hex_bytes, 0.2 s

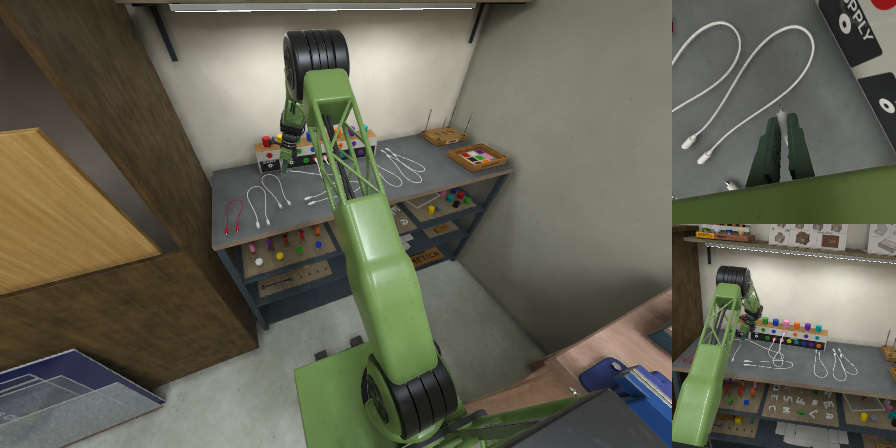R -253 590 948, -29 96 -2, 2 2 100, 10. Base. Camera 648, 0 71 71, 100 0 0

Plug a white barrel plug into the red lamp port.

87883D7CF70F77AA8BFFF800800800
